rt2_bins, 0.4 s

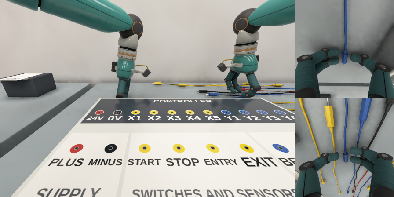R 628 -344 819, 2 -20 -98, 100 8 0, 23, tips 0 -21 130, 12 19 131, -12 19 131. L 596 96 803, -5 20 -98, -100 -7 4, 23, tips 0 21 130, 12 -19 130, -12 -20 131. Base. Head 0 23. Camera 193 0 986, 92 0 -39, 0 -100 0

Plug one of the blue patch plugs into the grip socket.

0 128 122 123 128 128 128 210 128 128 128 128 128 128 128 128 128 128 128 128 128 128 128 206 128 128 128 128 128 128 128 128 128 128 128 128 128 128
